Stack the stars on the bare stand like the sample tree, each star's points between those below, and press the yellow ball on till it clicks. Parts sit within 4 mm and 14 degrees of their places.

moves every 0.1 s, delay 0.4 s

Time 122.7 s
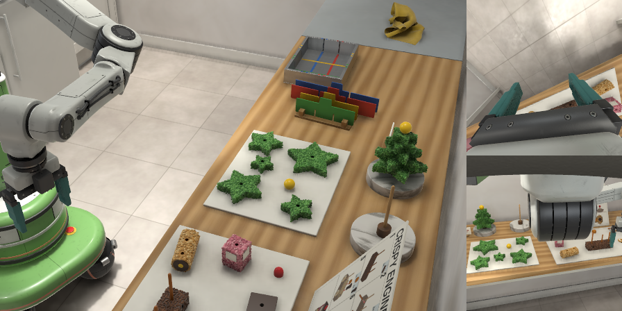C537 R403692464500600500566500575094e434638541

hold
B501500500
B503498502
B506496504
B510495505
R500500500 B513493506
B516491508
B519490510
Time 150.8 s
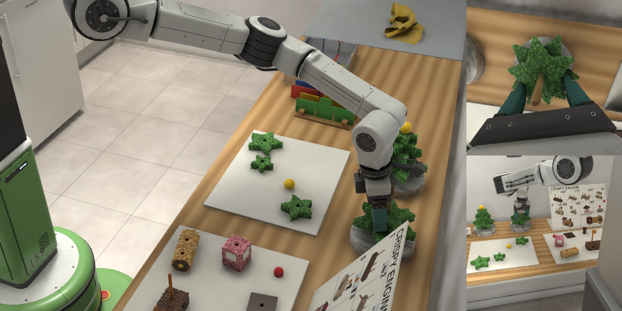C537 R582720492517599498494500400072e515636547

R500491500
R499481501
R500467501
R500456500e504476511
R497449502500499500500e504471514
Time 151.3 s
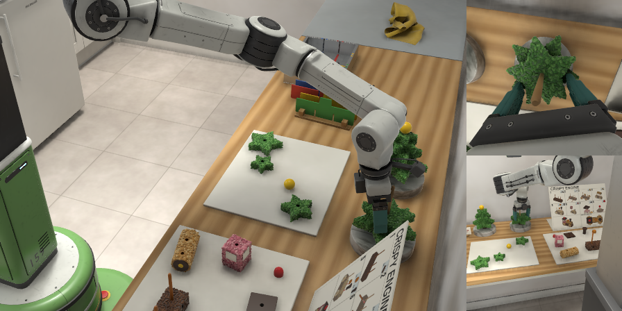C537 R582720492517599498494500400085e515636547

R493449508500498500500e500472519
R485457520500493501500e494476527
R478469532500489501500
R472484540500487500500
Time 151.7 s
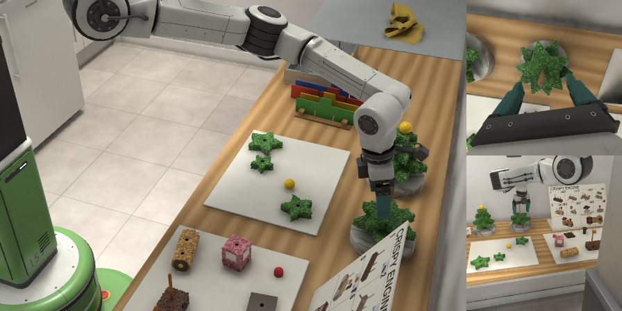C537 R582707492517598498494499400085e516629551

R469494544500486500500
R467499545500486501500e472498541
R467500545500486501500e470497539
R467501545500487500500e467497538
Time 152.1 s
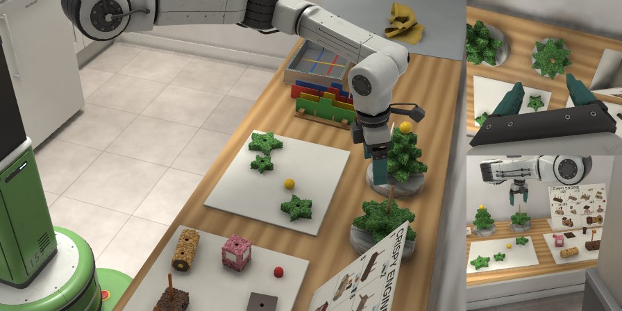C537 R576689500517598500503500400085e513619563

R468501545500487500500
R468500545500486501500e461508533
R468500545500486501500e457516530
R467500545500487501500
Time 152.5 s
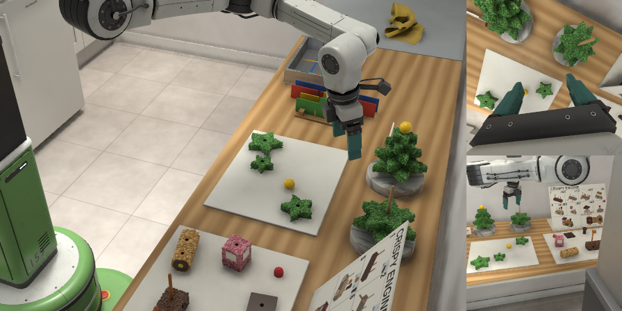C537 R563687519517598503523499403085e501618581

R467500545501487501500
R468501545501486500500
R468502545500486500500
R468507544500486500500
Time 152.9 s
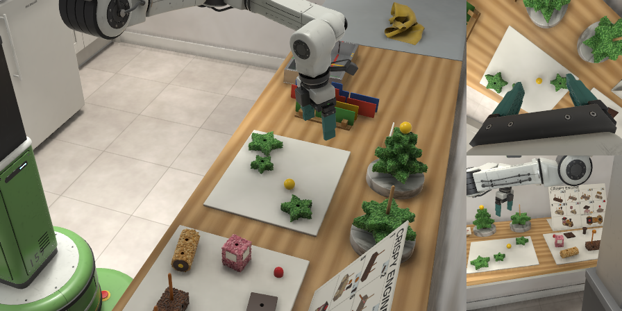C537 R549688539516598506542499409085e484621596

R469513542500487501500
R471523538500487501500
R474532535500486500500e465513504
R480541528500486500500
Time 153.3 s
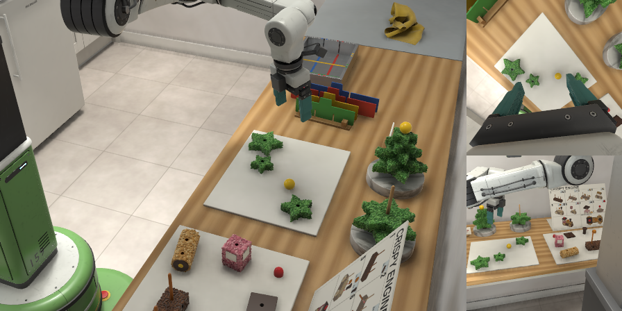C537 R535688558515598510560499420085e465622606

R486546520500487500500
R491548511500488500500
R495545506501490500500
R498535502501494500500
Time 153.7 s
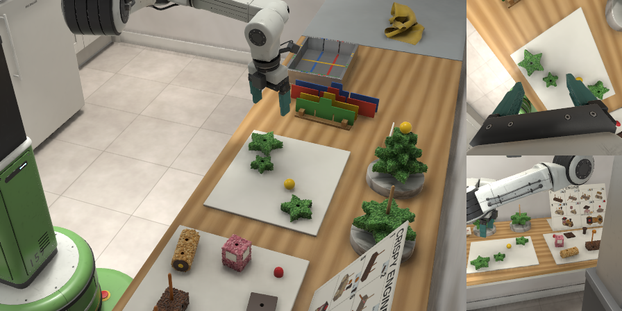C537 R523698575512599512575499434085e447626611

R499523500
R500511500
R500503500500500500500
hold
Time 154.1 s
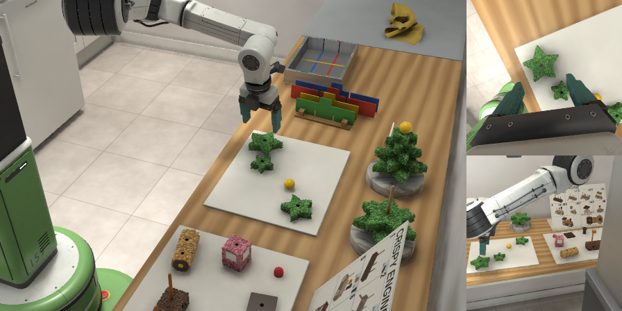C537 R519717581509599514585499448085e442637608

hold
hold
hold
R500499500
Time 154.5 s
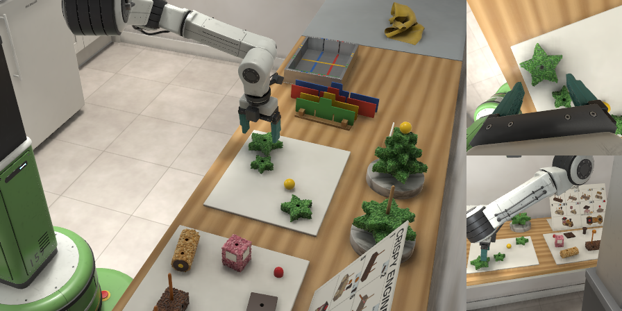C537 R519724581509599515586500450085e442641606

hold
R500499500
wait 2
R500506501500500500496
R501513503
R501518504
R501519503
R501517503500500500496
R501514502
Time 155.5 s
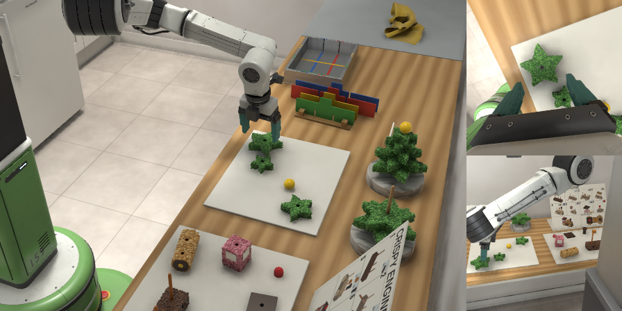C537 R519724582509599515586500450085e442641606

R501511502500500500497
R501510502
hold
hold
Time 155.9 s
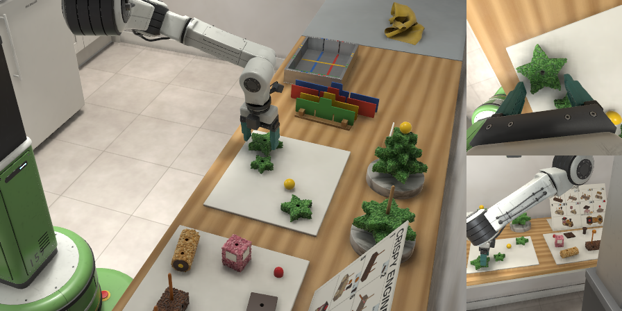C537 R519732583509599515586500450077e443645605

R500500500
R500500500
hold
hold
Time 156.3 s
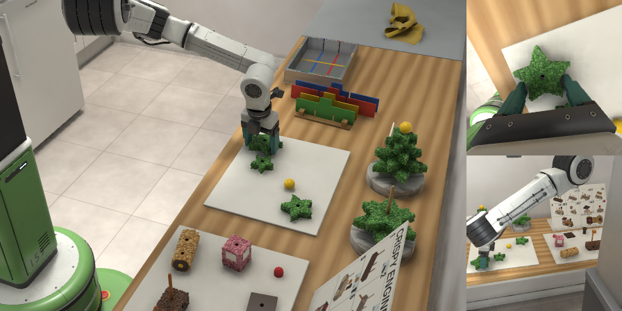C537 R520736584509599515586500450074e443647603

R500499500500500500496
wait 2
R500500500500500500496
hold
R500500500500500500496
hold
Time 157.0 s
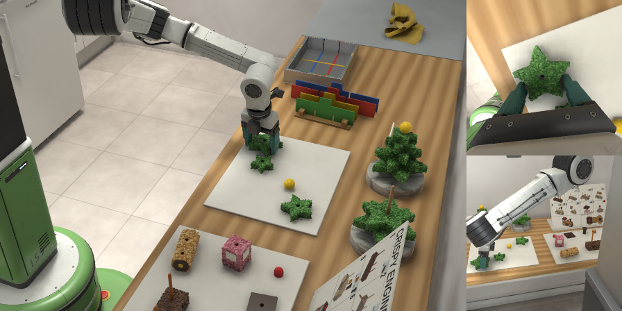C537 R520736584509599515586500450070e444646603

R500500500500500500496
R500495500500500500506
R500487500500500500506
R500473500
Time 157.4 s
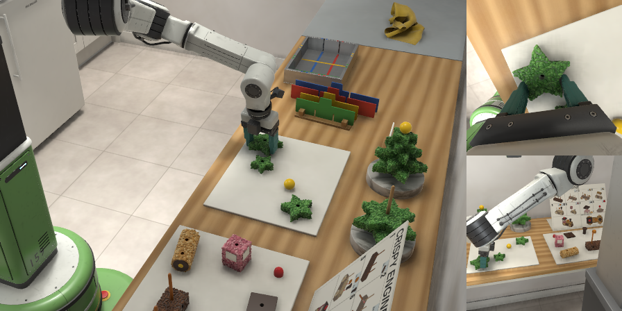C537 R520736584509599515586500450066e444646603

R500459500500502500506
R500450499500504500500
R502445497500505500500
R506444491500506501506
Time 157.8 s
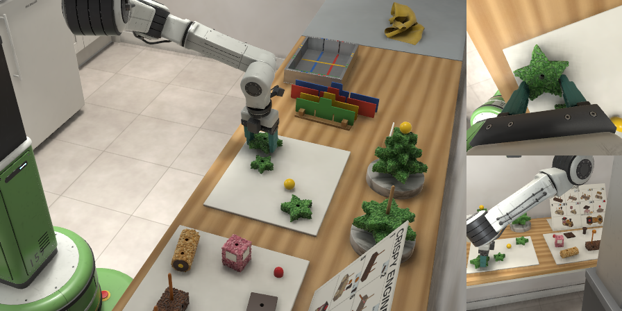C537 R520734584509599515586500450063e443645604

R510446484500506501500
R516453476500506500500
R522461468500506500500
R527470461500506500500
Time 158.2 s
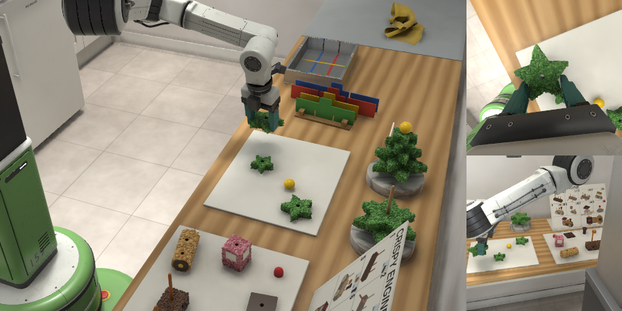C537 R520714583510598514584500446062e442634609

R530480457500506500500
R531489454500506500500
R532496452500505500500
R532499452500505500500e549501475
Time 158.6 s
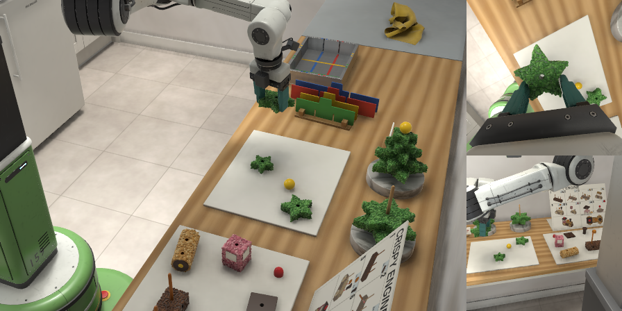C537 R527693574511598514579500438062e452624610

R533500452500506499500e548498472
R533499452500506499500
R533500452500506500500
R532500452500506500500
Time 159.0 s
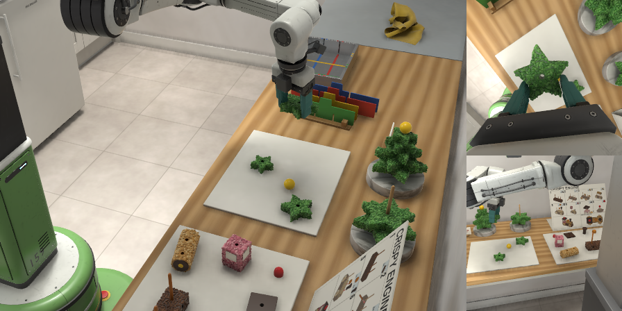C537 R540688554511599513573501432062e473623603

R532499452500506499500
R532499453500506499500
R533499453499506499500
R533500452499506499500e530496455
